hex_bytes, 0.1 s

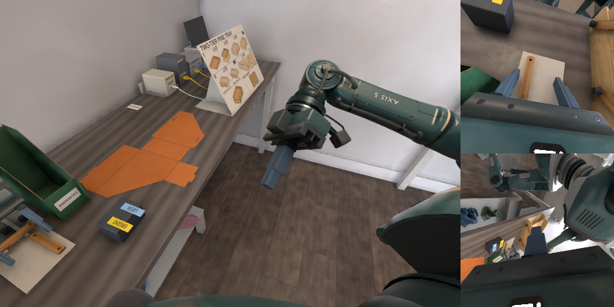R 66 271 234, -48 50 -72, 37 -64 -68, 0. L -444 461 219, 63 73 -27, -38 -1 -92, 69. Base. Head -23 42. Camera 497, 0 67 74, 100 0 0

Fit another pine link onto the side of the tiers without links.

800800800800800800FFE7D480B8278008008005ED800800800800800
